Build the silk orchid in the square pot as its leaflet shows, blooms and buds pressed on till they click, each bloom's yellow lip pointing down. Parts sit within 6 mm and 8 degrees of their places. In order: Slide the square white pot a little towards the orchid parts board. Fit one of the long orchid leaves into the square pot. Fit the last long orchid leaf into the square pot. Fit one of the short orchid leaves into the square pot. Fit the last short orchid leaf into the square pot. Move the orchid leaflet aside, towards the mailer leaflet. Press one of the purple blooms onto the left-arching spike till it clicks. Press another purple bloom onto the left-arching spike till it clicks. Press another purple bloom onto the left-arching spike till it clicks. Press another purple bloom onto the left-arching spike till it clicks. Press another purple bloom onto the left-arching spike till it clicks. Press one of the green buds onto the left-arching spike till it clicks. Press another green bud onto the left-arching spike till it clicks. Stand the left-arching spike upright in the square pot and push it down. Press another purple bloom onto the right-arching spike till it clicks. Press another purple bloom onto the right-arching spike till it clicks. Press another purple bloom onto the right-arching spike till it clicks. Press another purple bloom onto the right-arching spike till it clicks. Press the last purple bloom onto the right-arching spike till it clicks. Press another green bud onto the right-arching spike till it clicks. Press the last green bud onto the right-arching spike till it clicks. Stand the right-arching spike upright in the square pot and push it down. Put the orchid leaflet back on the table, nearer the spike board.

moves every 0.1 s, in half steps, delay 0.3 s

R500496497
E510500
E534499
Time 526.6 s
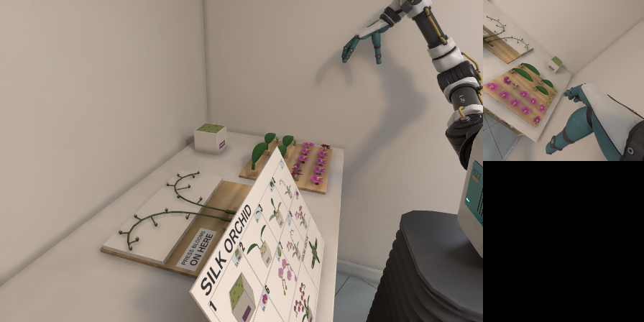C528 R615534515500600500403500525096t515488623i521606624m504606625r487607622l472604602e681543476

E568499
E600499
E622498
E629498
E618498
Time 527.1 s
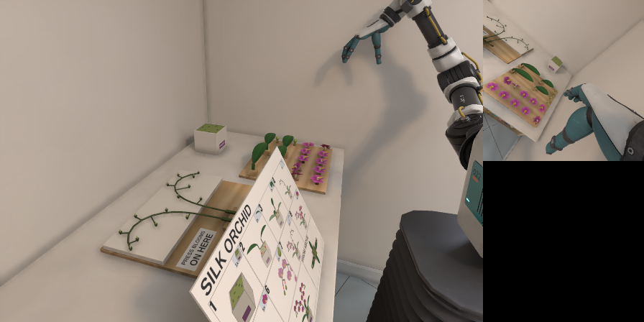C528 R615534515500600500403500525096t515488623i521606624m504606625r487607622l472604602e681542476

E592499
E556499
hold
hold
hold
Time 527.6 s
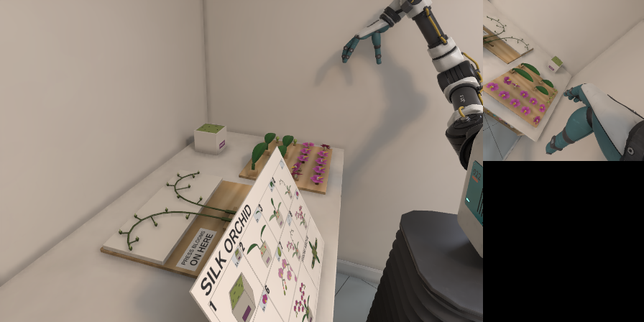C528 R615534515500600500403500525096t515488623i521606624m504606625r487607622l472604602e681542476

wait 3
E497500
E483500
E458500
E426499
E394499
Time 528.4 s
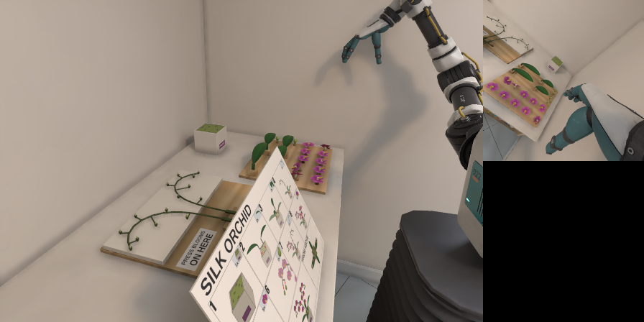C528 R615534515500600500403500525096t515488623i521606624m504606625r487607622l472604602e681542476

E368498
E350498
E341498
E343498
E355498
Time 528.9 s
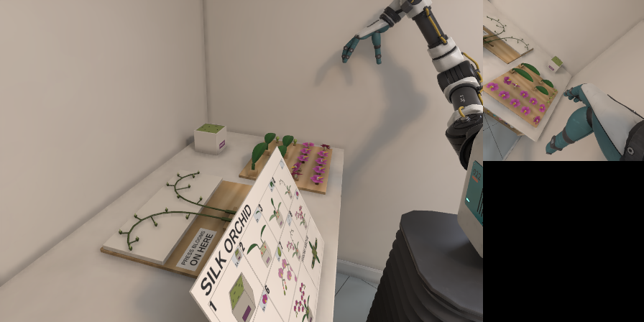C528 R615534515500600500403500525096t515488623i521606624m504606625r487607622l472604602e681542476

E376498
E404499
E439499
hold
hold
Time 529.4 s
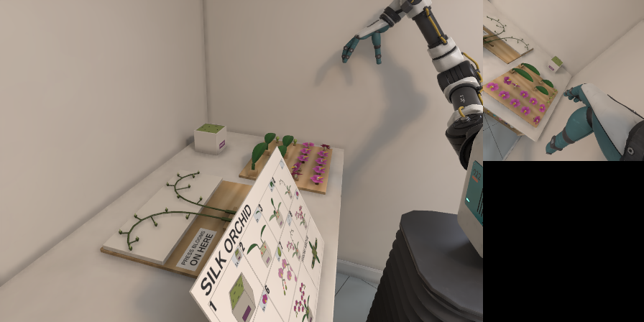C528 R615534515500600500403500525096t515488623i521606624m504606625r487607622l472604602e681542476

hold
hold
hold
hold
hold
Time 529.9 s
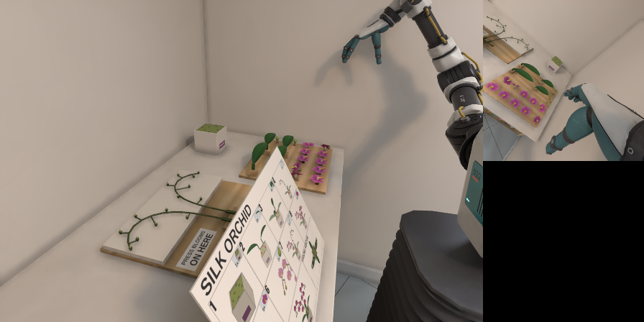C528 R615534515500600500403500525096t515488623i521606624m504606625r487607622l472604602e681542476

Rt500498500i500503499m500501500
Rt500492496i500510495m500506497r500503499l500501499
Rt499485492i500517490m500512493r500509495l499506496
Rt501481487i500520485m500520486r500518488l498513490
Rt500484488m500514489r500519486l498516486
Rt502490491i500510490m500511491l498515486
Rt500496495i500504495m500506495r500507493l499509490
Rr500503497
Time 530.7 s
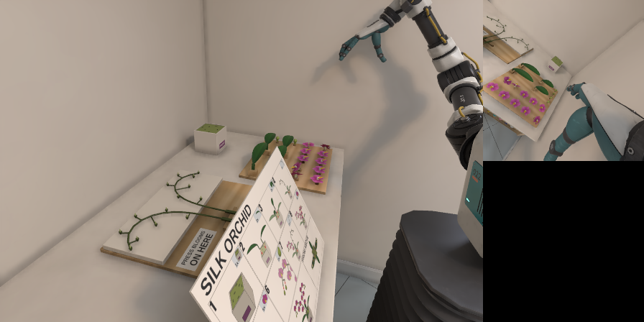C528 R615534515500600500403500525096t515468611i521626612m504625613r487623611l471615594e681542476

Rt499502501i500496503m500497502r500498502l501499501
R494496500498502499500t499504505i500495505m500494505r500496504l501497503
R483494505497506497500t500504505r500495504
R464496513496512494500i500495504m500496504r500496504
R444504521493516491500t500503503m500498502
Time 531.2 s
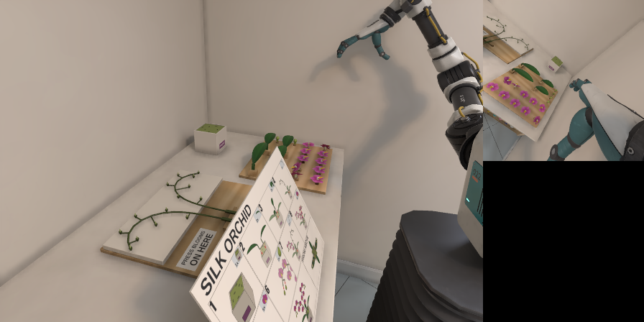C528 R614534515500600499403500525096t515466608i521627610m504627611r487628607l471619590e681542475

R427518527491522490500t500501499m500499500
R419530533489524488500t500499499m500499500r500499500
R415544536488526487500t500500499
R413556537488526487500t500504503i500497501m500498501
R416572534489526488500t500508505i500495502m500497501
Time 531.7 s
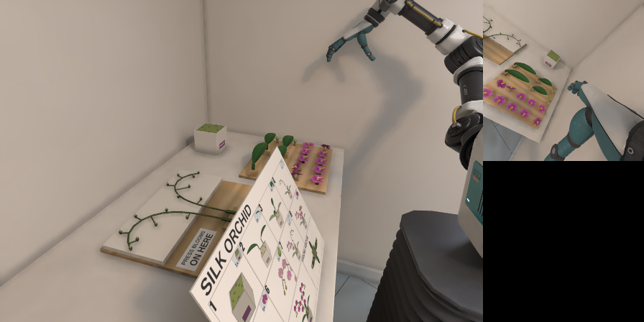C528 R601537520508599491408511539096t515469611i521622614m504623614r487624611l472617593e674520468

R423584532489526490500t500509505i500495502m500497501
R435596528491522490500i500497502
R448604522492518493500t500495497i500505498m500503499
R465602515495512496500
R480592508496508499500
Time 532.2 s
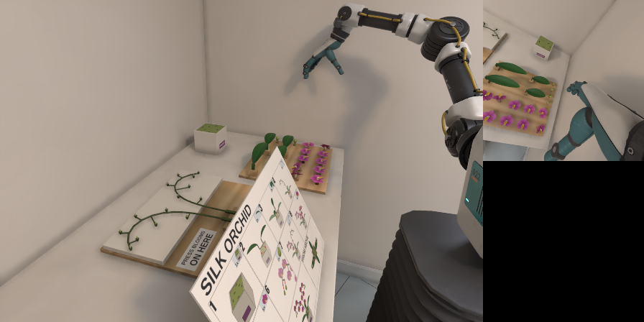C528 R581555529516596479420525555096t515478617i521617616m504620616r487623611l472617593e648513468

R490572503t500498499
R496554499500502500500
R499530496
hold
hold
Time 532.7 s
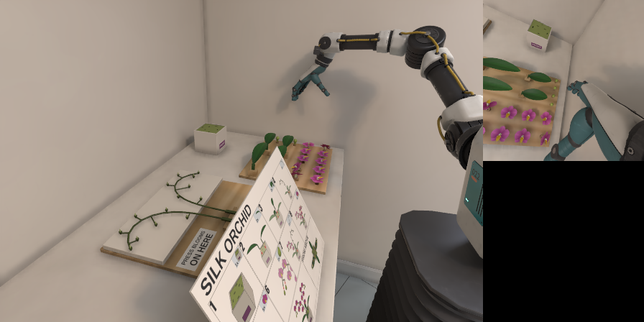C528 R576577532517595474424529559096t515471613i521622614m504623614r487623611l472617592e644519472

R503496497
R503498497
hold
hold
R505494493
hold
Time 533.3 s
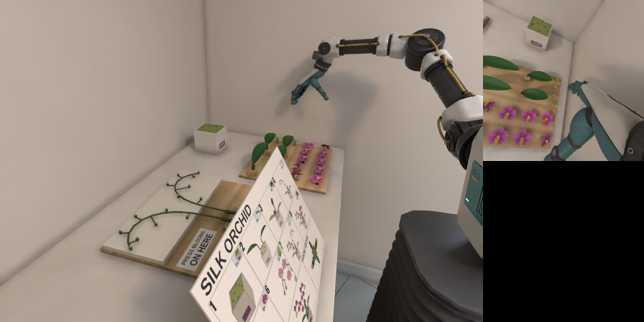C528 R576578531517595475425529559096t515471613i521622614m504623614r487623611l472617592e644520473

R505494493
hold
hold
hold
B499497503
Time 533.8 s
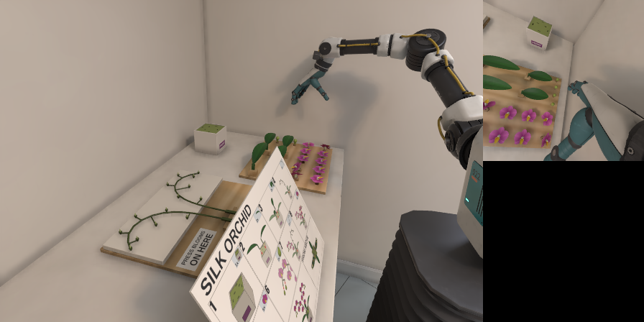C528 R576578531517595475424529559096t515471613i521622614m504623614r487623611l472617592e645520473

B498492509
B497486517
B496479524
B495473531
B494468538
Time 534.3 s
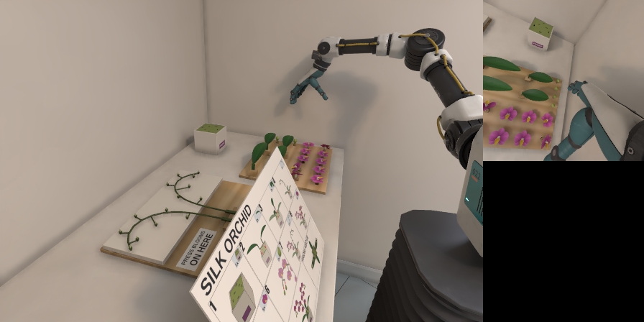C528 R573578531517595475423529557096t515471613i521622614m504623614r487623611l472617592e644520476

B494464543
B493459548
B493456551
B492453554
B492452556
